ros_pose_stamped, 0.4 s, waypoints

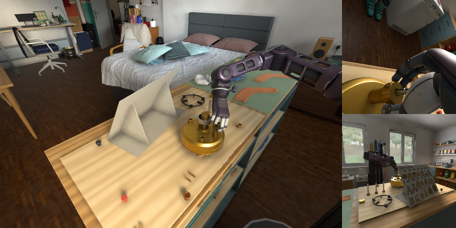R 467 -175 144, 20 7 -98, -35 94 0, 32, tips 12 17 105, 20 62 105, 5 62 105, -8 34 56, -18 33 50. Base. Camera 518 374 573, 20 -79 -58, -97 -24 -1
pose: {position: {x: 0.4670, y: -0.1755, z: 0.1443}, orientation: {x: -0.174, y: 0.979, z: 0.019, w: 0.104}}
gripper: {position: 0.0324}
thumb: {thumb_x: 0.0123, thumb_y: 0.0167, thumb_z: 0.1047}
index: {index_x: 0.0198, index_y: 0.0616, index_z: 0.1053}
middle: {middle_x: 0.0049, middle_y: 0.0617, middle_z: 0.1054}
ring: {ring_x: -0.0084, ring_y: 0.0337, ring_z: 0.0555}
little: {little_x: -0.0182, little_y: 0.0328, little_z: 0.0498}
base: {forward: 0.0000, left: 0.0000, turn_left: 0.000}

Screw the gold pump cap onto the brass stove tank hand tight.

pose: {position: {x: 0.4666, y: -0.1745, z: 0.1444}, orientation: {x: -0.257, y: 0.961, z: 0.027, w: 0.102}}
thumb: {thumb_x: 0.0124, thumb_y: 0.0166, thumb_z: 0.1047}
index: {index_x: 0.0197, index_y: 0.0616, index_z: 0.1055}
middle: {middle_x: 0.0049, middle_y: 0.0616, middle_z: 0.1054}
ring: {ring_x: -0.0084, ring_y: 0.0337, ring_z: 0.0557}
little: {little_x: -0.0173, little_y: 0.0323, little_z: 0.0495}
